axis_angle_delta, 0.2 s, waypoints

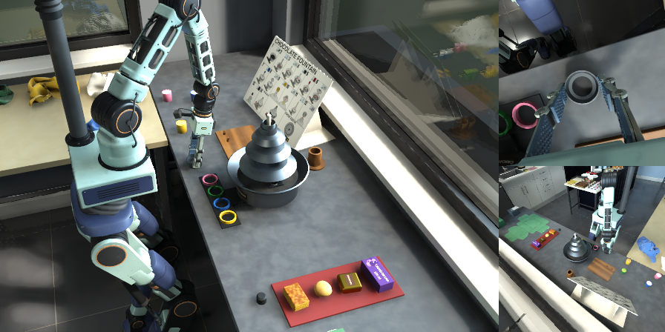R 288 187 793, -21 1 -98, 6 100 0, 56. Base. Camera -76 -1336 1971, 28 74 -62, 94 -35 0

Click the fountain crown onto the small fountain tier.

position: 0.5 -0.5 1.9; rotation: 0.35 0.94 0.00 0.5; gripper: 4.7
base: 0.0 0.0 0.0
